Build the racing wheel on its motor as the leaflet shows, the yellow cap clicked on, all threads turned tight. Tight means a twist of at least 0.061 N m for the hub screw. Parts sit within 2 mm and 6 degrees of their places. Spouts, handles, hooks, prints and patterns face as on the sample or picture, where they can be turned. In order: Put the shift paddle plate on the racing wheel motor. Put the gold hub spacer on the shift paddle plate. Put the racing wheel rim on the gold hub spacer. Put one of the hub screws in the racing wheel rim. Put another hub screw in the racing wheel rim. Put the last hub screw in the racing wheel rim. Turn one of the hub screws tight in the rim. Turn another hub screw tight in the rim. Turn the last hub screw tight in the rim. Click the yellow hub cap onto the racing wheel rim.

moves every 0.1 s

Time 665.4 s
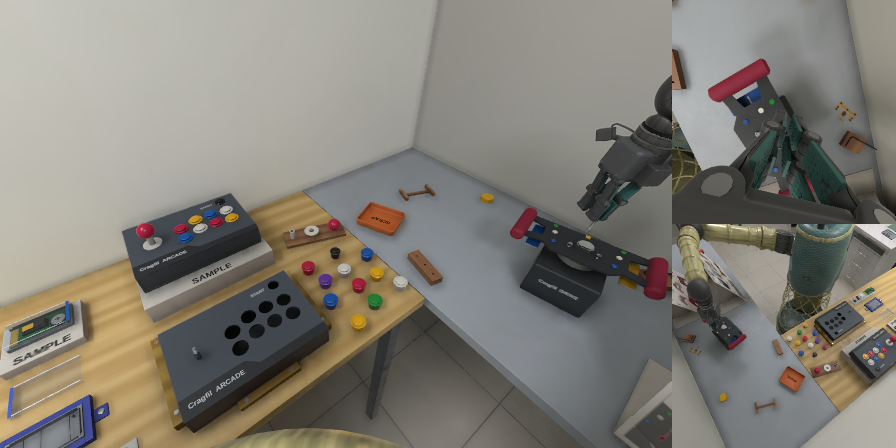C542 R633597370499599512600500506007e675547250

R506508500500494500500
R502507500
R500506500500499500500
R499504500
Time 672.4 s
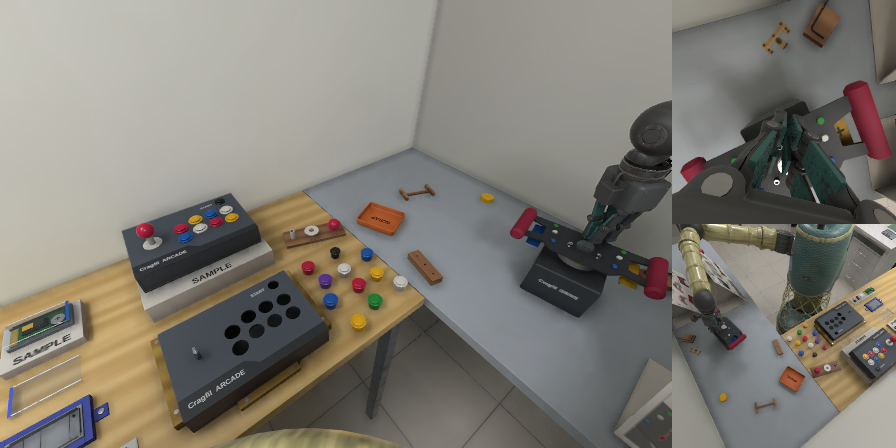C542 R641610366512599501504500400007e674545252

R499497503500486500500
R498500505500466500500
R497501506500454500500
R496500507500450500500e504510497
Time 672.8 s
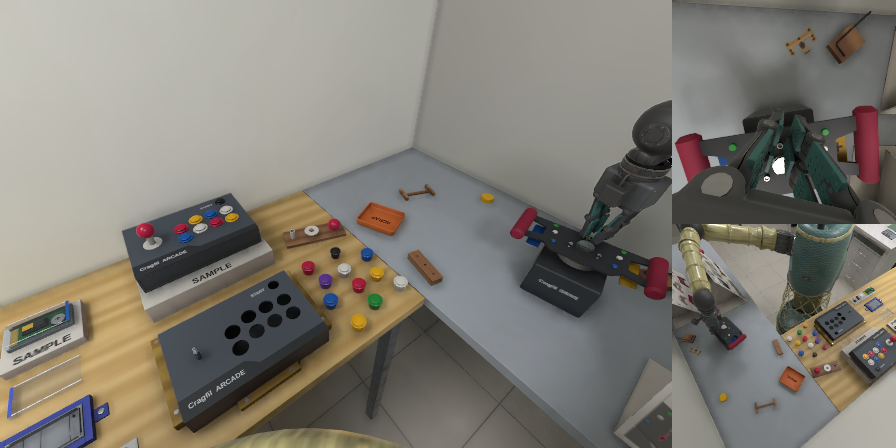C542 R640610368510599506546500411013e674546251

R494500506500449499500e504511497
R493500505500450499500
R492499503500451500500
R492500502500454500500
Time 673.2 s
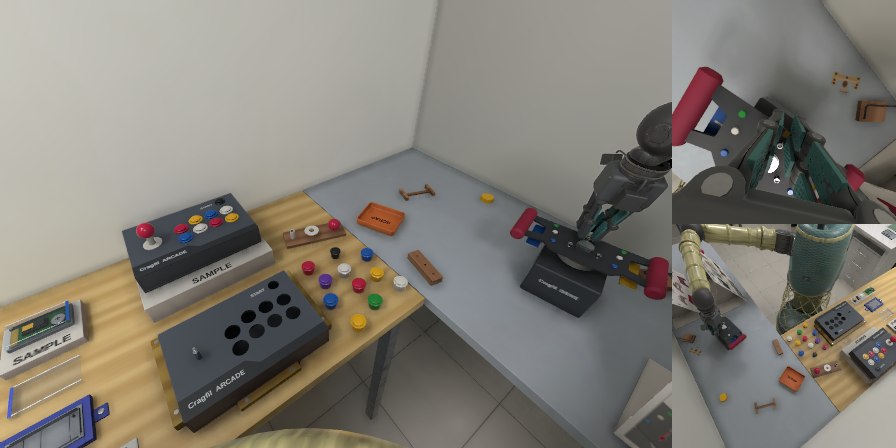C542 R637610370504599511595500468013e676550250

R493500501500459500500
R496499500500474500494
R499499500500497500500
R502500500500520500500
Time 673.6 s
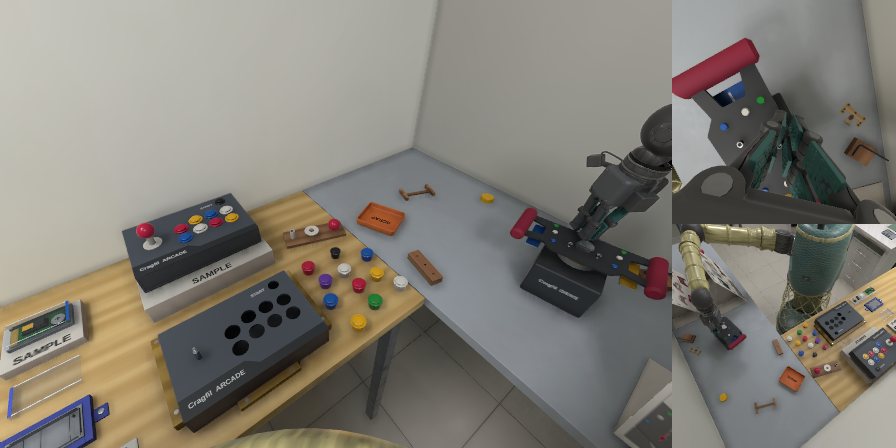C542 R636610370499599512600500504007e676551250

R505500499500537500497e499497501
R506500498500546500500e499497501
R506500497500549500500
R506500496500549500500
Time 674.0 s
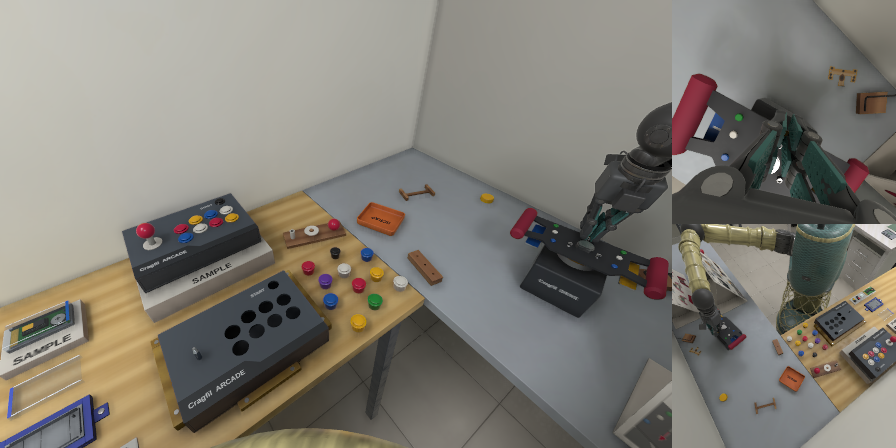C542 R639610369507599510582500443007e675549250

R505500494500549500500
R504500493500550500500
R502500493500547500500e498497504
R501500494500541500506e498498504
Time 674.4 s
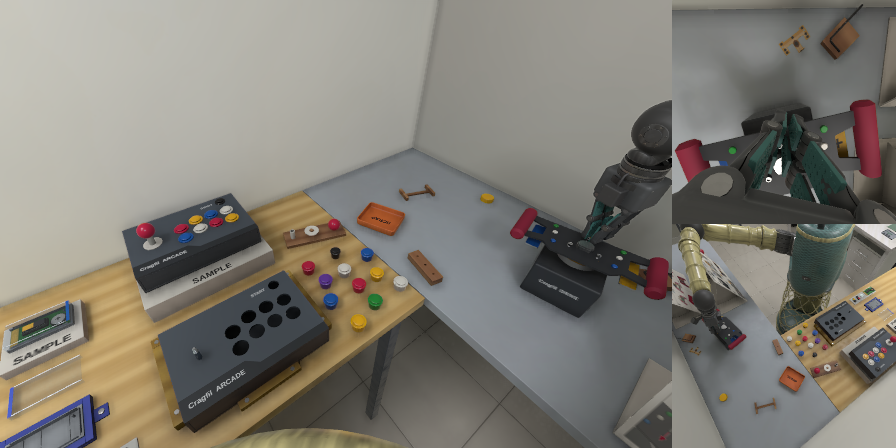C542 R641610366512599503522500402007e674546252

R500500497500522500500
R499499501500498500500
R498499504500475500500
R498500506500459500500
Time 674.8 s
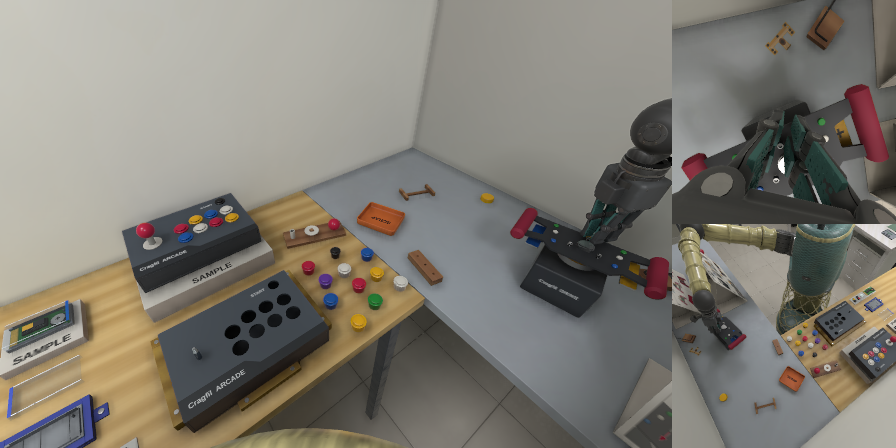C542 R640610367512599502520500402013e674546252

R496500507500451500500
R495499507500449500500
R494499505500449500500e504510496
R493500504500450500500
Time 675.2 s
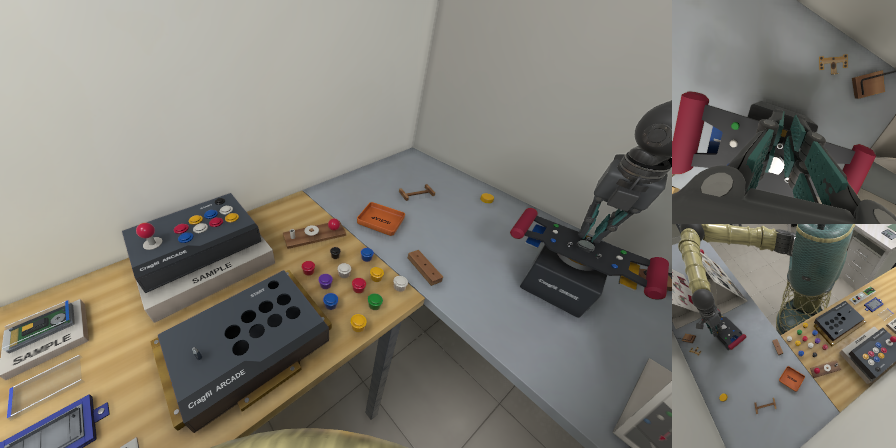C542 R639610369507599509582500442013e675549250

R492500503501452500500
R492500502501456500500
R493499500500464499494
R497499500500486499500
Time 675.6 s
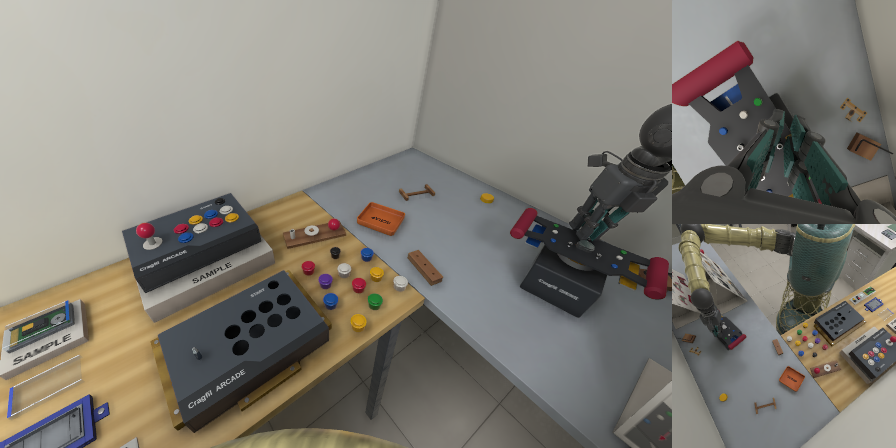C542 R636610370500599512600500504007e676551250

R500500500500509500500
R504500499500529501497
R506499499500543501500e499497501
R506499497500548500500
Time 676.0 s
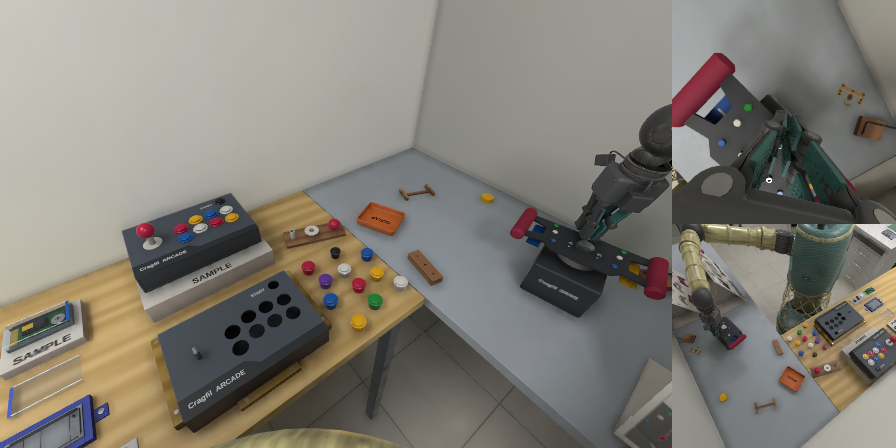C542 R637610370503599512595500468006e676550250

R506499496500549500500
R505499495500550500500
R504499494500550500500
R503499494500549501500e497495505
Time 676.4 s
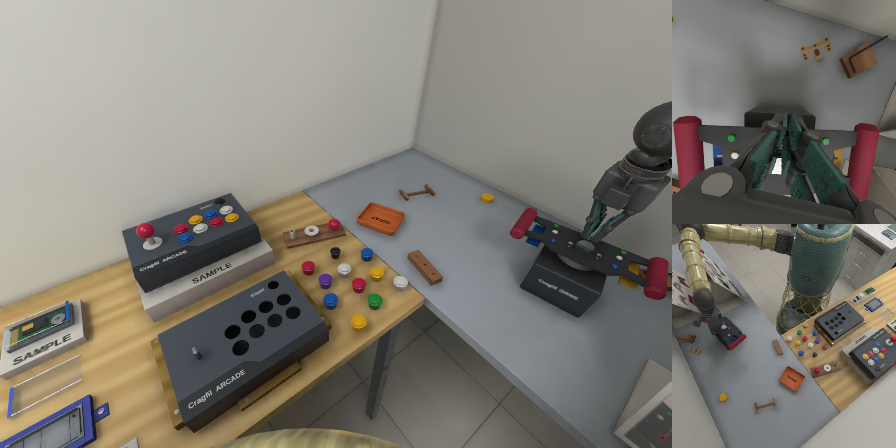C542 R640610368511599506547500412006e674546251

R502499494500545501500e498497504
R500499495500533500506e498497503
R500499499500510500500
R499499503500486500500
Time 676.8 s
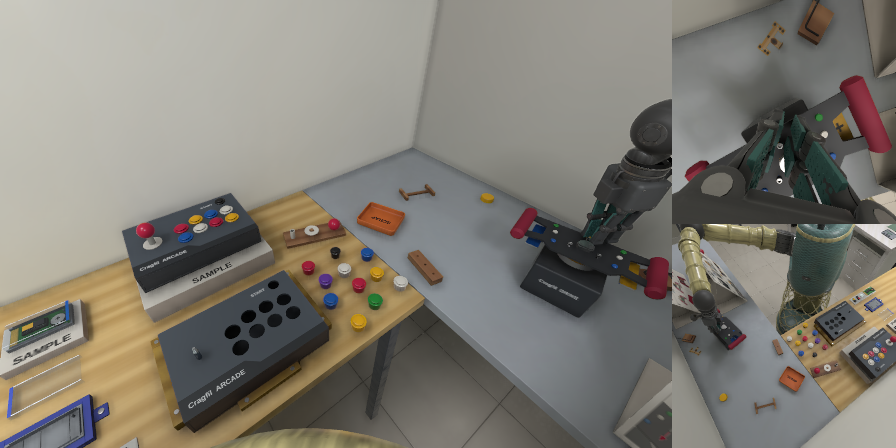C542 R641610366512599501504500400012e674545252

R498500505500466500500
R497500506500454500500
R496500507500450499500
R494500506500449499500
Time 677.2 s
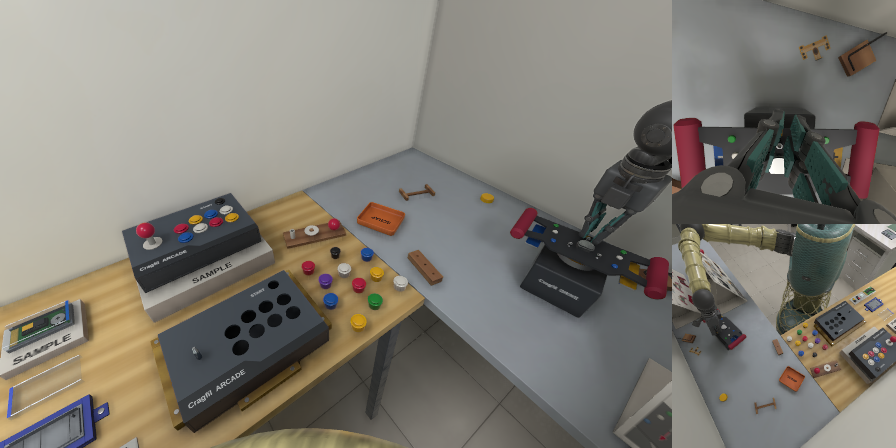C542 R640610368509599507562500421012e675547251

R493500505500450500500e504510497
R493499503500451500500e504511497
R493500502500454500500e503509498
R492500501500458500500
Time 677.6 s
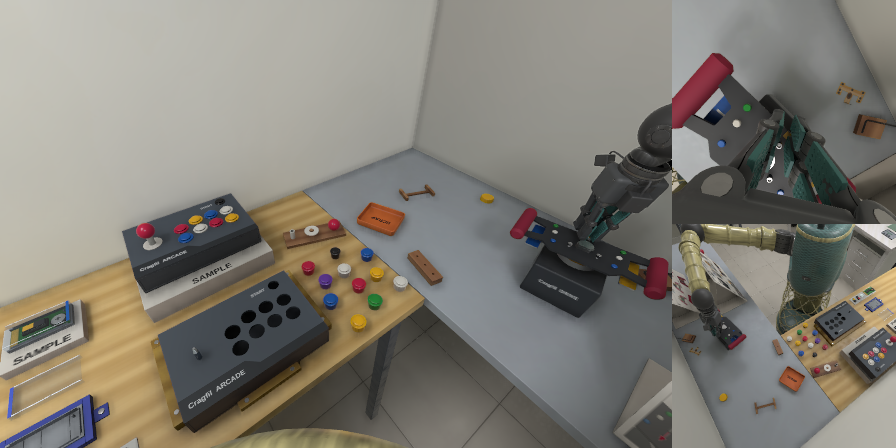C542 R637610370502599512599500484012e676551250

R494499501500473500494
R499500500500497500500
R503500499500520500500
R505499499500538500500
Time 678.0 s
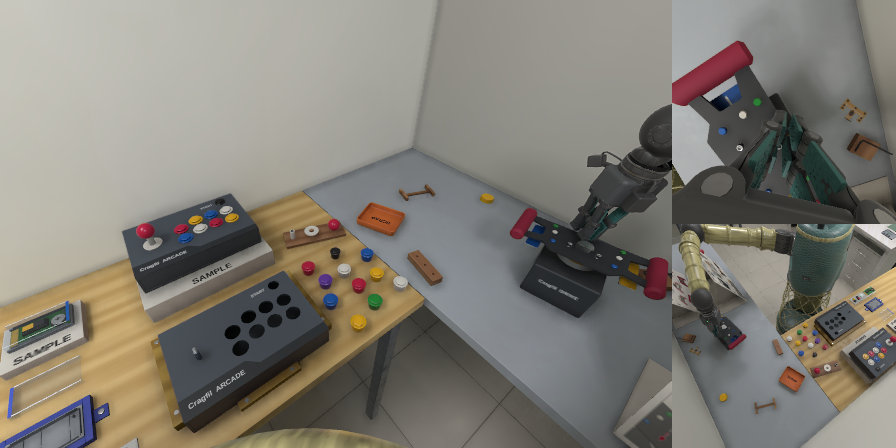C542 R636610370501599512600500493007e676551250

R506499498500547500500
R506499496500549500497e498495502
R506499495500549500500
R504499494500550500500
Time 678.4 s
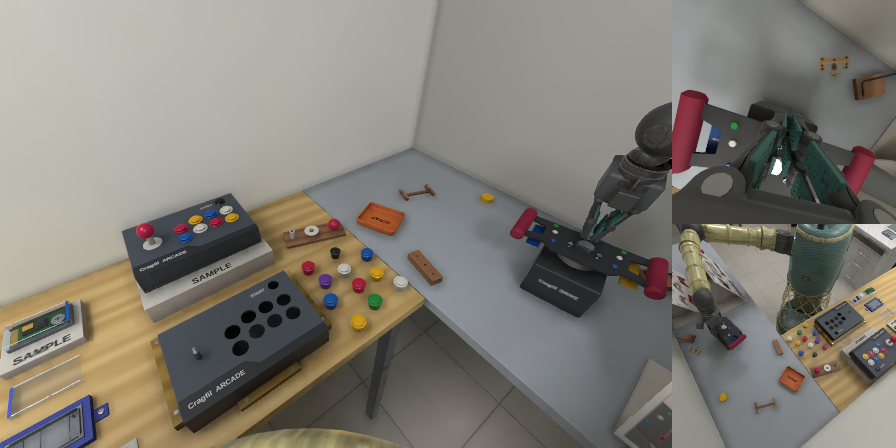C542 R639610369508599509571500429007e675549251

R503499493500551500500
R502499493500547500500
R501499494500541500500
R500499496500527500500
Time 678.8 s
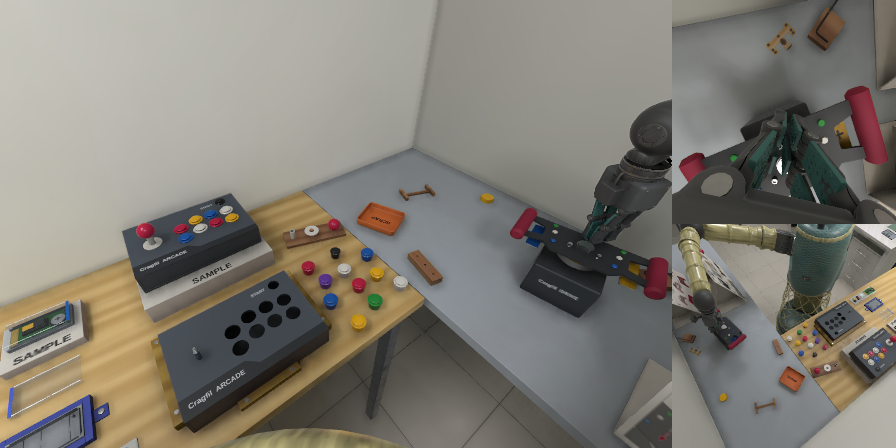C542 R641610366512599501507500400007e674545252

R499499499500511500500
hold
hold
R499499502500492500506e502505498
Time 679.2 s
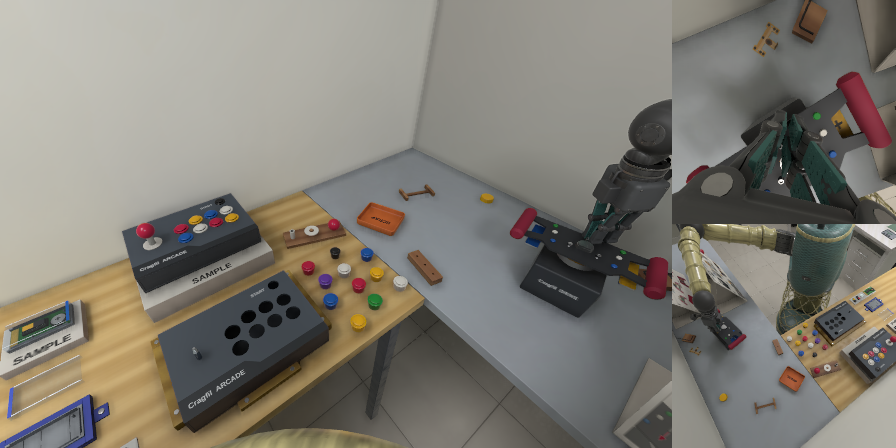C542 R641610365512599499497500400007e673544252

R499499503500482500500
R498499505500468500500
R497499506500455500500
R496500506500450500500
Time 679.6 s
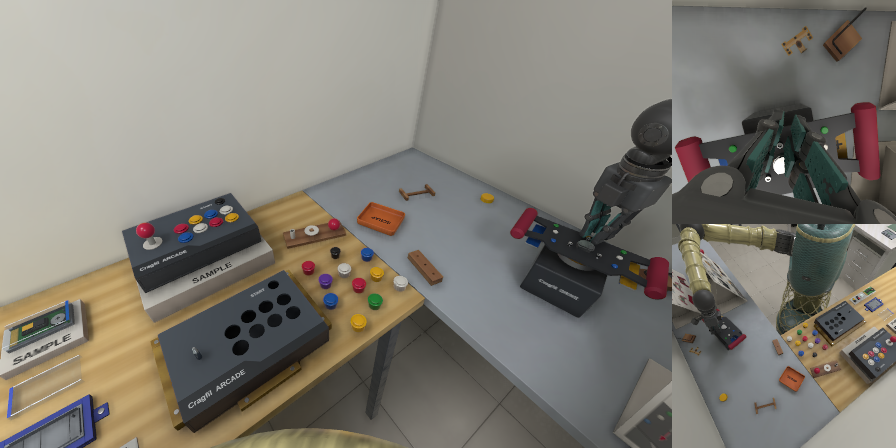C542 R640610367511599505542500409013e674546251

R495500506500450500500
R493500506500450500500e504510497
R492500504500451500500e504511497
R493500502501453500500
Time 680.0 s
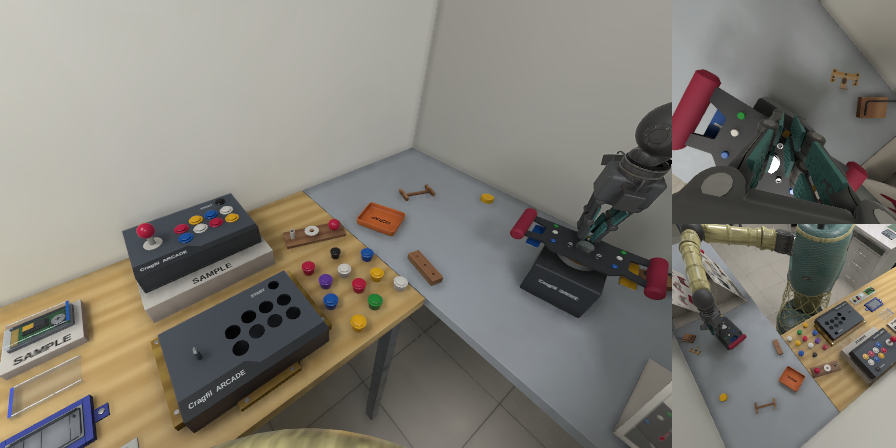C542 R637610370504599511593500464013e676550250

R493500501501457500500
R494499500500470500494
R498499500500493500500
R502500500500516500500
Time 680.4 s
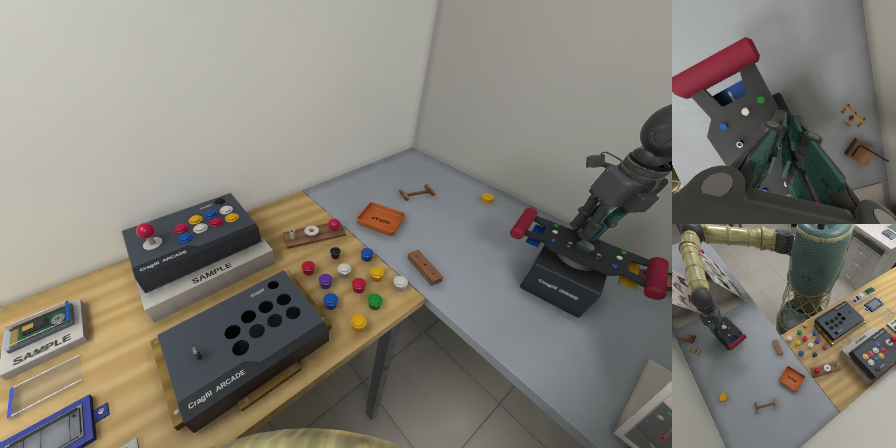C542 R636610370499599512600500504007e676552249

R505500499500534500497
R506500499500545500500e498494502
R507500497500549500500e498495503
R506500496500549500500e497493504
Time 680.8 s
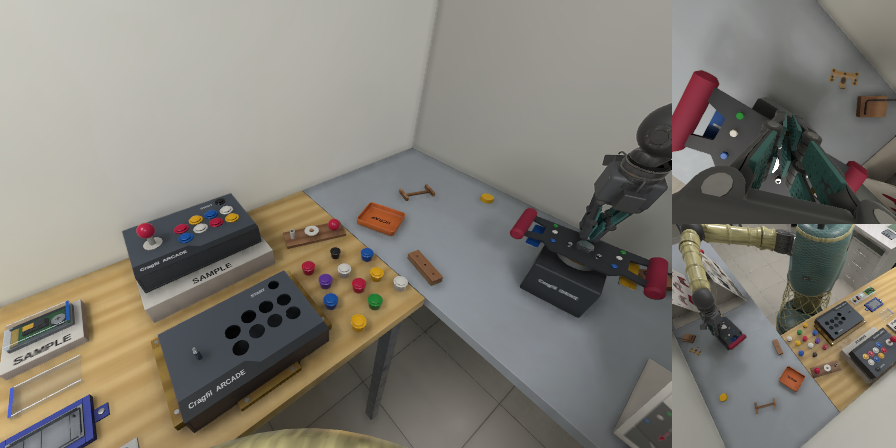C542 R638610369506599510584500446006e675549250

R505500495500549500500e497493504
R504499494500550501500e497494504
R503499493500548501500
R502499494500542500500
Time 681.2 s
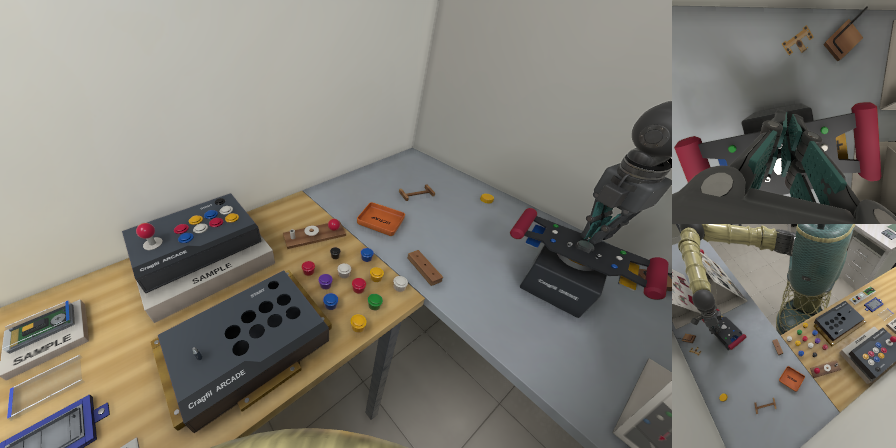C542 R640610367511599503525500403006e674546251

R501499496500527500506
R500499500500503500500
R499500504500479500500
R497500506500461500500
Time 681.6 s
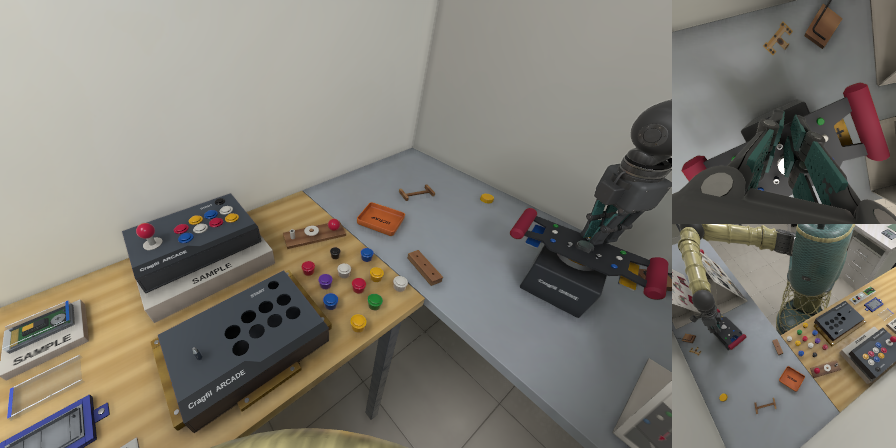C542 R641610366512599502517500401012e674546252

R496499507500452499500e503508497
R495499506500449499500e504511497
R494500506500450500500
R493500504500451500500
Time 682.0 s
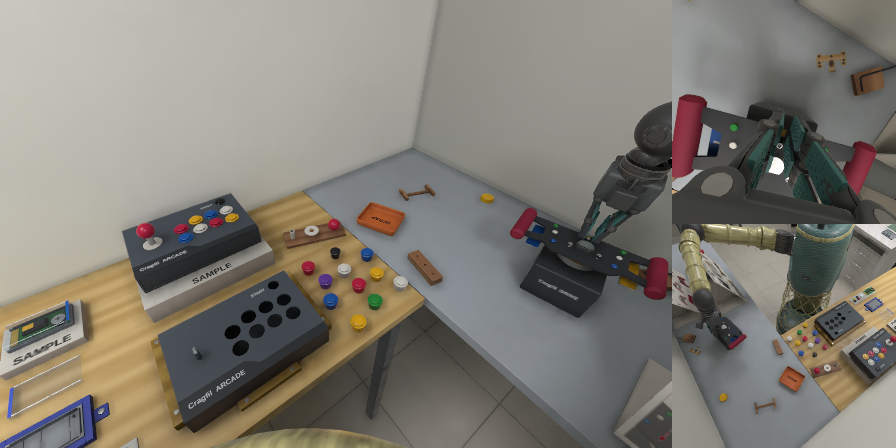C542 R639610369507599509579500439012e675549251

R492500503500451500500
R492500502500455500500
R493500501500461500494
R497499500
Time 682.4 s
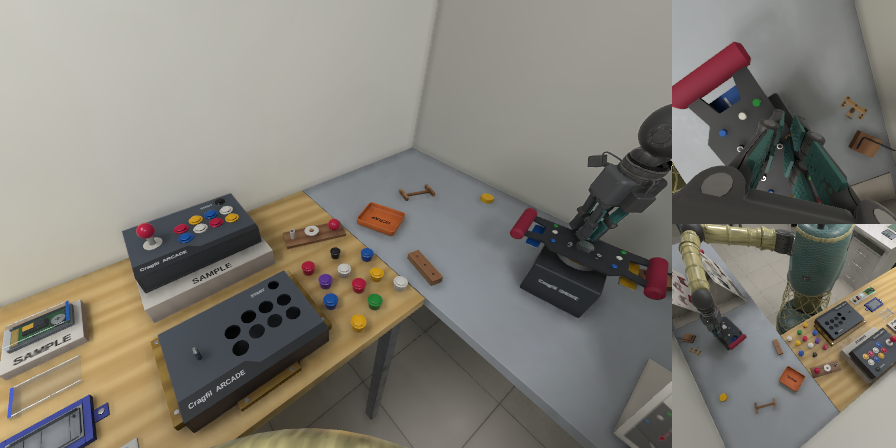C542 R636610370499599512600500502012e676551250

R500499500501504500500
R503499499500526500500
R506499498500541500500e499496500
R506499497500548500497e498496503
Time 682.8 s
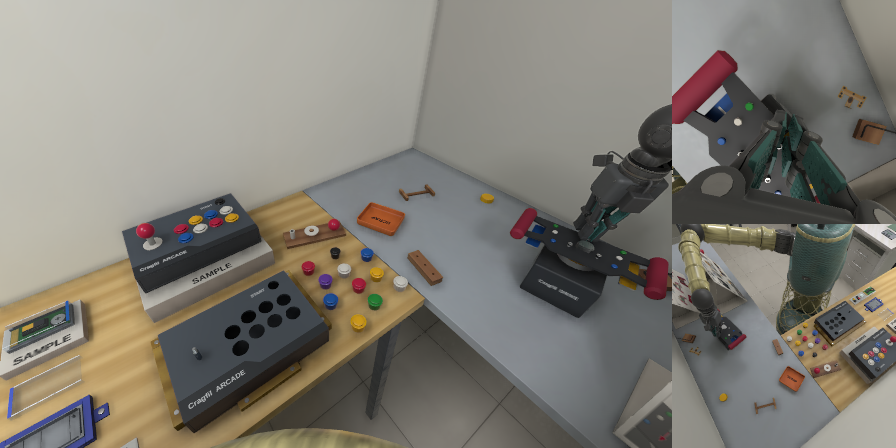C542 R637610370503599512596500472007e676550249

R506499496500550500500
R505499495500549500500
R504499494500550500500
R503499493500549501500
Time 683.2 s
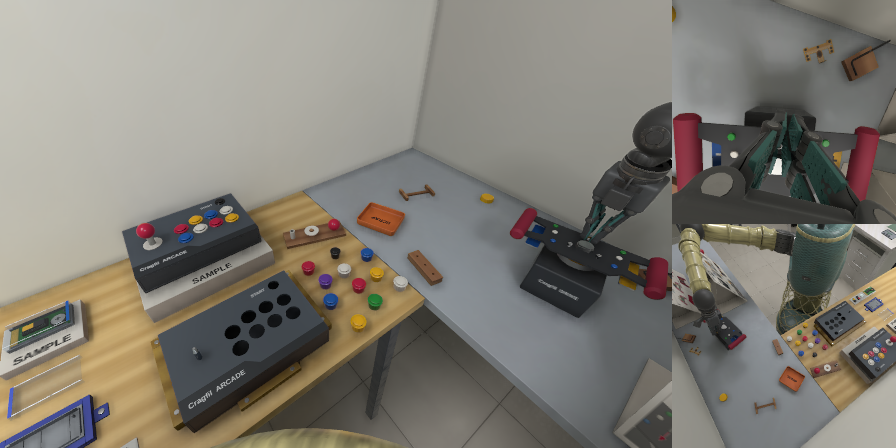C542 R640610368511599506550500414007e674547251

R502499493500545501500e498496503
R501499494500536500506e498498504
R500499498500515500500
R499499502500491500500
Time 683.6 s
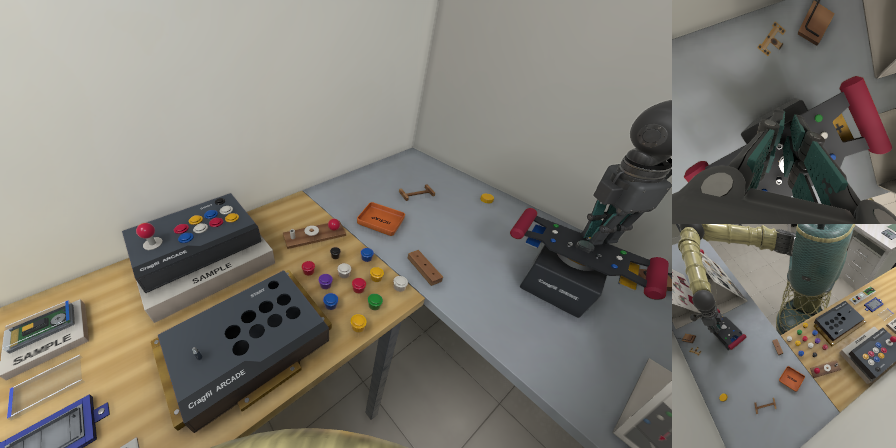C542 R641610366512599501503500400013e674546252

R498499505500470500500
R497500506500456500500
R496500507500450499500
R495500506500449499500
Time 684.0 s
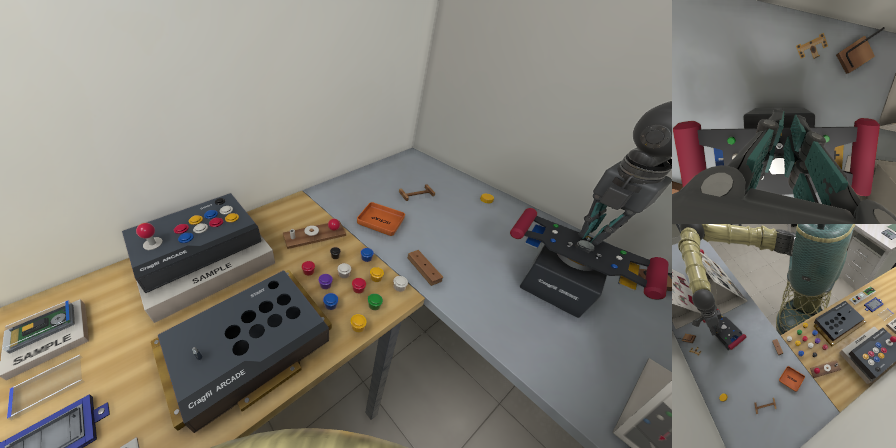C542 R640610368510599507558500419013e675547251

R493499505500449500500e504510496
R492499503500451500500e504511497
R493500503500453500500e503509498
R493500502500457500500
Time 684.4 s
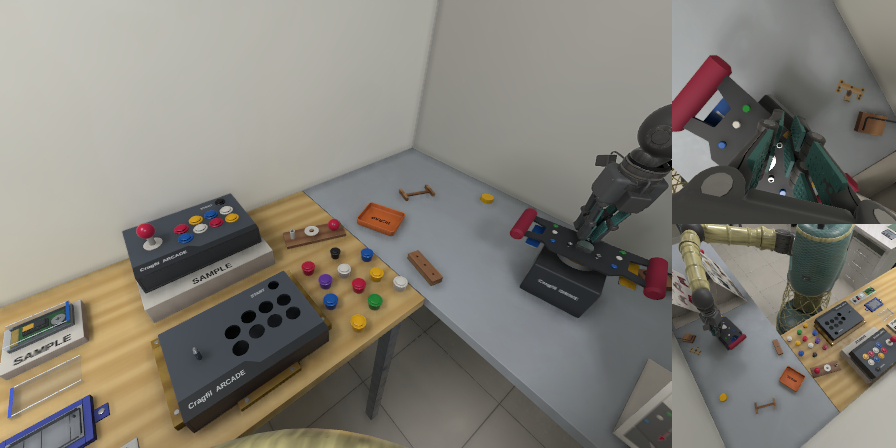C542 R637610370502599512598500481013e676551250

R494499500500470500494
R498500499500493499500
R502500500500515500500
R505500499500534500497
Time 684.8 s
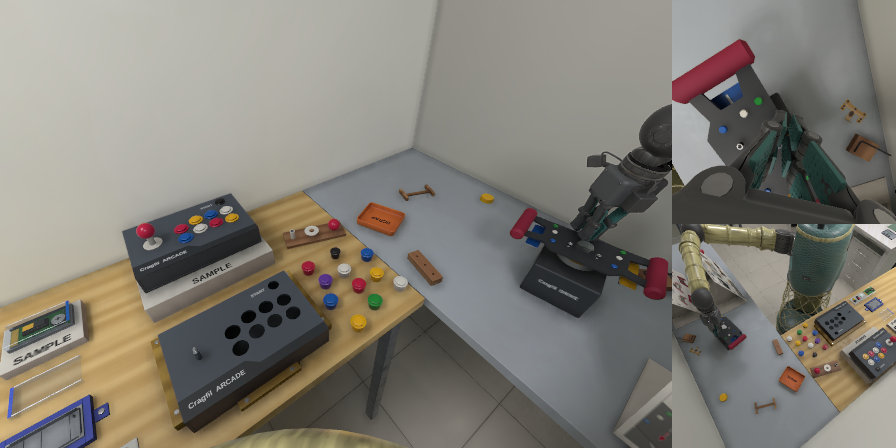C542 R636610370500599512600500496007e676551250

R506500498500545500500
R506500497500548500500e498495502
R506500496500549500500e498495503
R505500495500549500500e497493504
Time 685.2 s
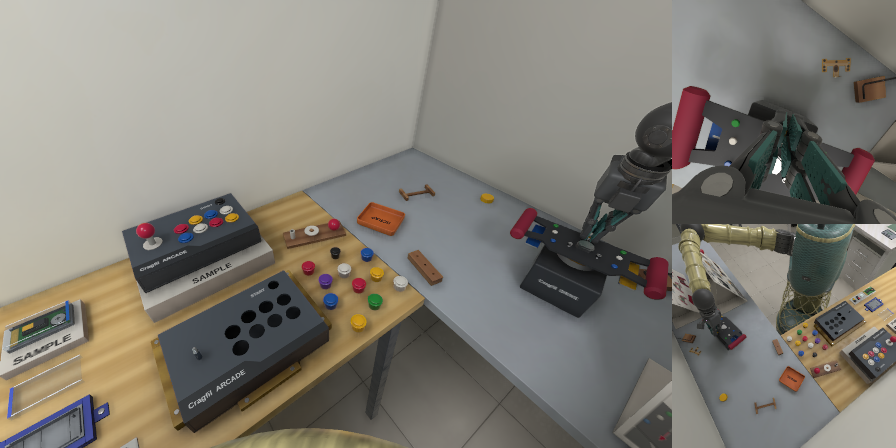C542 R639610369508599509573500432006e675549250

R504500494500551500500e497493504
R503500493500548500500
R502500494500542500500
R501500496500527500506
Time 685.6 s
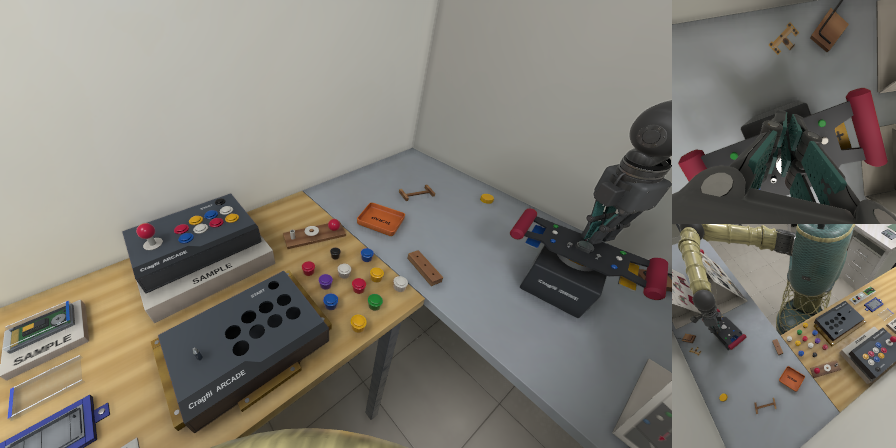C542 R641610366512599501510500400006e674546252

R500500500500503500500
R499500504500479500500
R498499506500461500500
R496499507500452500500e504509495
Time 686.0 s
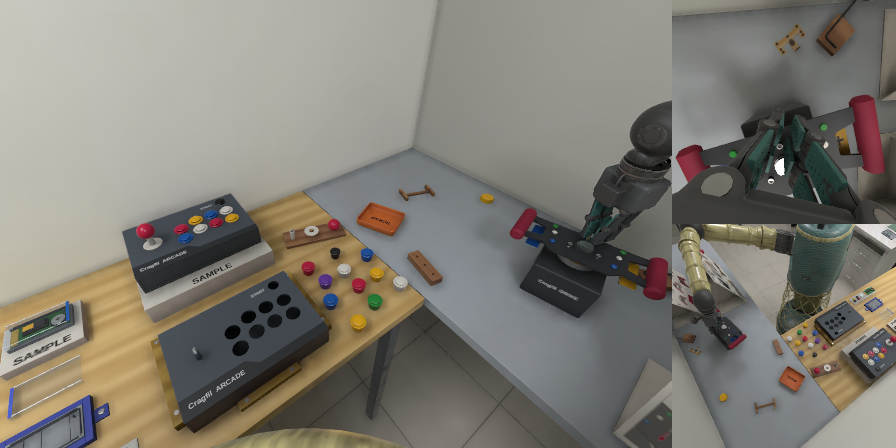C542 R640610367511599504533500406012e674546251

R495500506500450500500e504510496
R494500506500450500500e503508497
R493499505500450500500e503508497
R492499503500451499500
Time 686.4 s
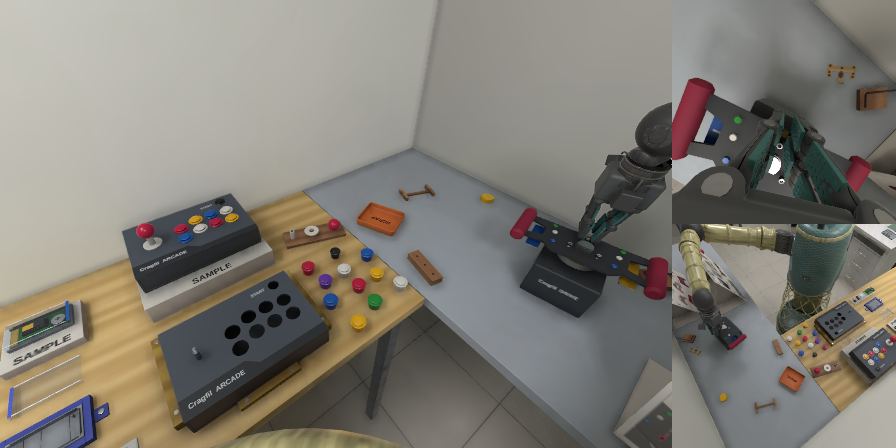C542 R638610370505599510590500455012e676550250

R493500501501455500500
R493500500500460500500
R495500500500475500500
R497500501500491500500
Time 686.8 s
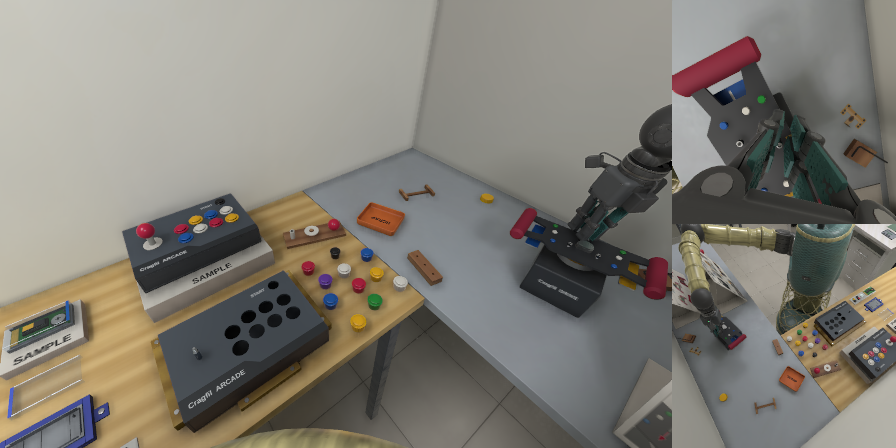C542 R635610370499599512599500510012e676552250

hold
R500499499500500500500
hold
R499500500500501500494
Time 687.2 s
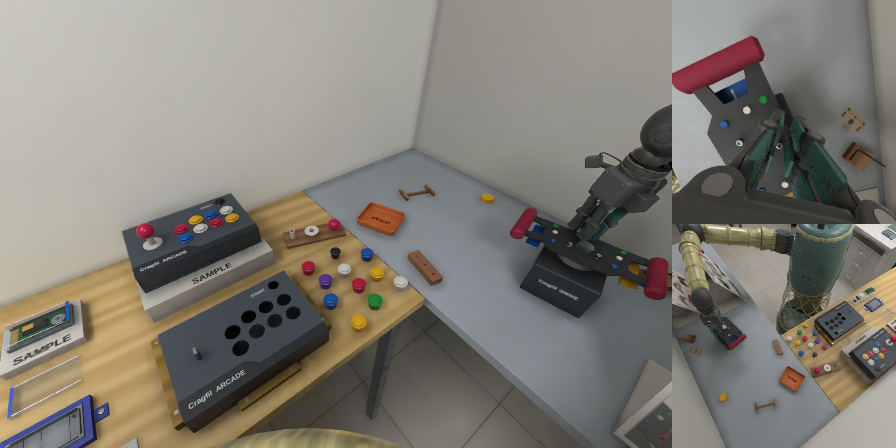C542 R635610370498599512599500512012e676552249

R500500500500506500500
R502500500500514500500
R504499499500528500500
R506499499500541500500e499497501
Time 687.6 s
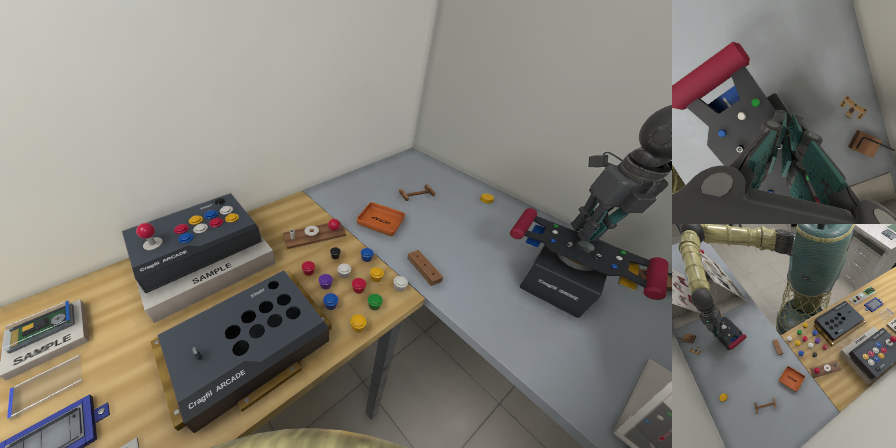C542 R637610370501599512599500488007e676551249

R506499497500547500497
R506499496500548500500
R506499495500549500500
R505499494500550501500
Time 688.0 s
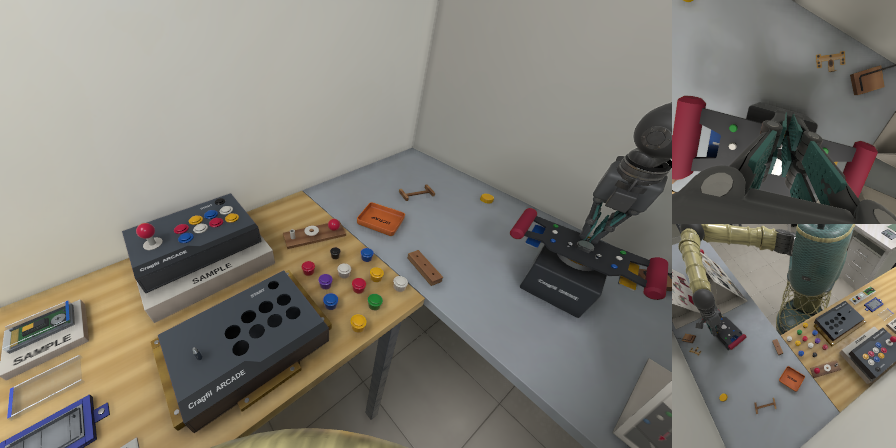C542 R640610369509599508566500425007e675548251

R504499493500549501500
R502499493500545500500e497495504
R501499495500537500506e498497504
R500499498500515500500e499499502
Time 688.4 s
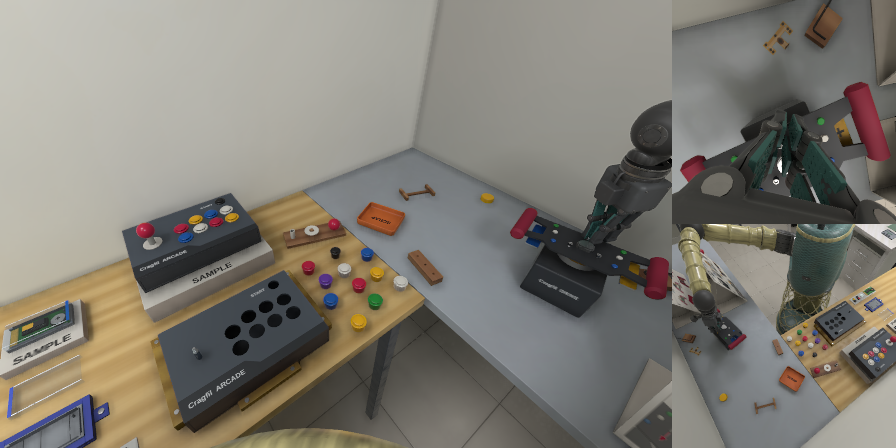C542 R641610366512599501505500400007e674546252

R500499502500491500500
R499499505500469500500
R497499507500455499500
R495499507500449499500
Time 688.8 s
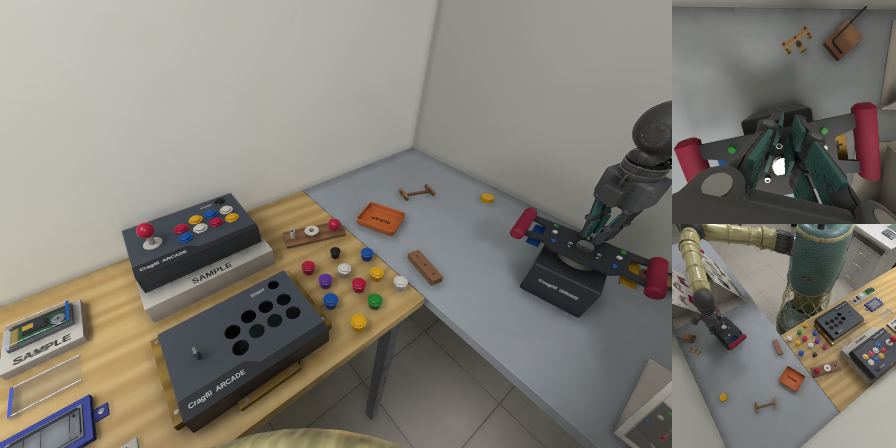C542 R640610367511599505542500409013e674546251

R494500506500449500500
R494500505500450500500e504511497
R493500504500450500500e504511497
R492500503500452500500e503509498
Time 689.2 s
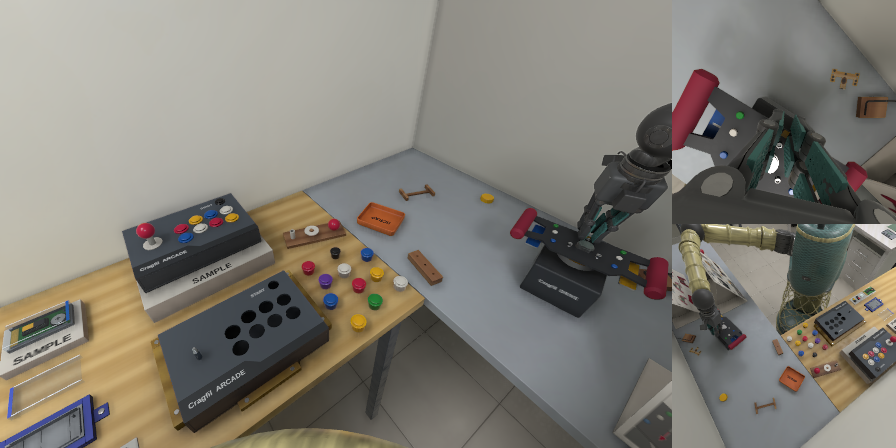C542 R638610370504599511593500464013e676550250

R492499501500458500500
R494499500500469500494
R499500500500493500500
R502500500500516500500
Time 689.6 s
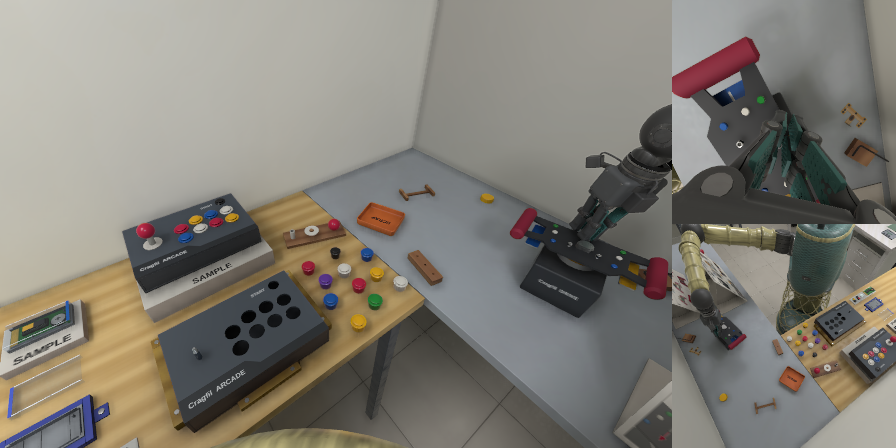C542 R636610370499599512600500505007e676552250

R505500499500534500497
R506500498500545500500
R507500497500549500500e498494502
R506500496500549500500e498495503
